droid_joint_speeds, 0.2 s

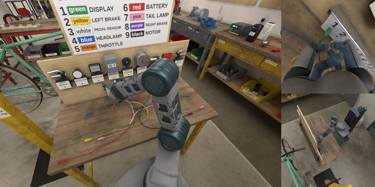R joints 46 -77 13 124 24 8 117, 627 -5 76, 65 -8 -75, -12 -99 0, 4, tips 0 -11 157, 21 0 158, 0 11 157, 23 0 98. Torso joints 494. Base. Head -27 43. Camera 13 125 671, 64 -34 -69, -46 -89 0

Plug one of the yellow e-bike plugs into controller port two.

[-0.04, -0.07, 0.04, 0.07, 0.16, -0.16, 0.13, 1.00, 0.000, 0.000, 0.000, 0.000, 0.000, 0.000, 0.000, 0.000, 0.000, 0.000, 0.000, 0.000, 0.000, 0.000, 0.000, 0.00, 0.00, 0.00]
